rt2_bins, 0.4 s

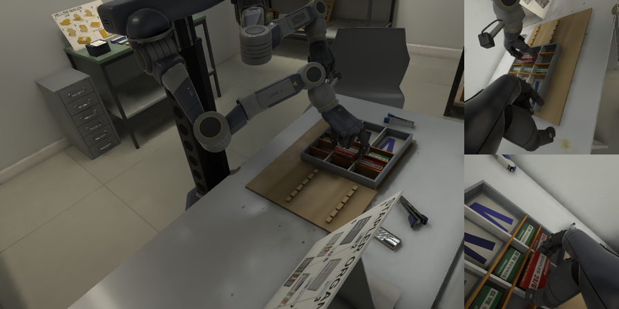R 575 15 811, 0 0 -100, 100 -1 0, 60, tips 15 9 124, 24 84 126, 6 84 125, -10 43 56, -22 42 51. L 359 202 882, 0 0 -100, -70 71 0, 24, tips 15 -20 124, 15 -75 126, 6 -43 75, -10 -40 66, -21 -39 60. Base. Camera 894 -675 1397, -61 50 -61, 72 68 -16

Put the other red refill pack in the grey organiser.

0 128 129 123 129 127 129 133 128 119 129 129 133 128 128 132 129 128 128 128 128 128 128 128 128 128 128 128 128 192 128 128 128 128 128 128 128 128 128 128 128 128 128 128 128 128 128 128
